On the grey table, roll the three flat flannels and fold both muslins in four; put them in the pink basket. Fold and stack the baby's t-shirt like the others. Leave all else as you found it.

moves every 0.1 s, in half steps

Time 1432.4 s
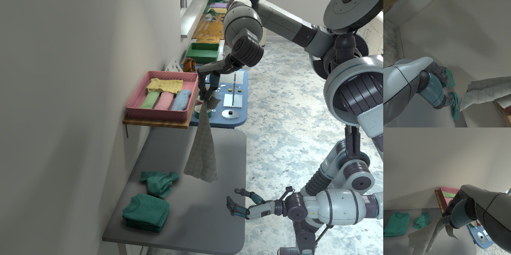C534 R513650531483599501428487569000t521549654i530564655m506561653e556585625 L543751499425494566565479573033t521469653i530415655m506415655e713732476

R493496484500520498500e505476458 L500510498510492501500
R493492482500518498500e509472459 L498506498508492501500
R493496482500518498500e507478459 L498510500508492499500
R493492484498518500500e509476459 L496506500508492501500
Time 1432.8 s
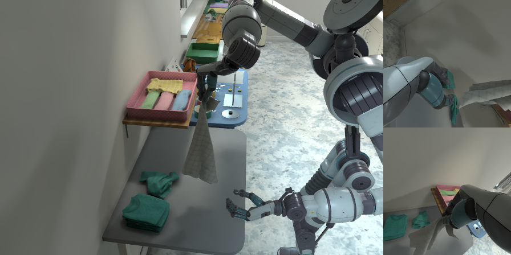C534 R511649527484599503438488578000t521549654i530564655m506561653e557580616 L542753499422490561562475575033t521469653i530415655m506415655e713734484

R493496486500520500500e502492464 L500512500510494499500
R493492484500520500500e500498464 L500510500510494499500
R493492482500518500500e500500464 L498506500510492501500
R493494484500518498500 L498508500508492501500
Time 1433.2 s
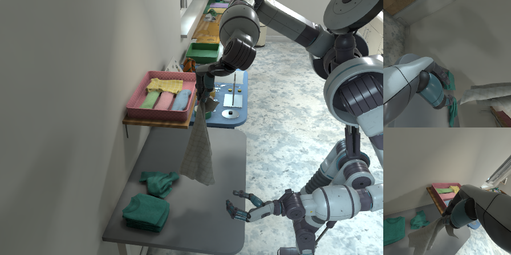C534 R510647524485599504449489585000t521549654i530564655m506561653e557578609 L542755499419485556558470576033t521469653i530415655m506415655e713735491

R495498486500518498500 L500512500508492501500
R495496486498518500500 L498508500508492501500
R495496490500512500500 L498504500
R498498496
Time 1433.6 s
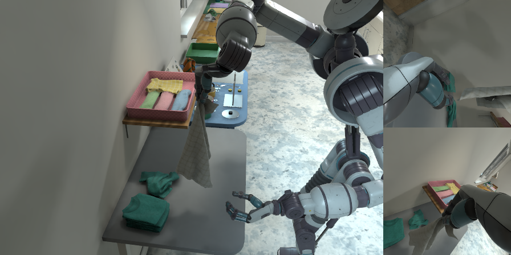C534 R509647522486599505458489590000t521549654i530564655m506561653e557580603 L542756498417482552555467577033t521469653i530415655m506415655e712736498

R500500500500500500500
hold
hold
hold
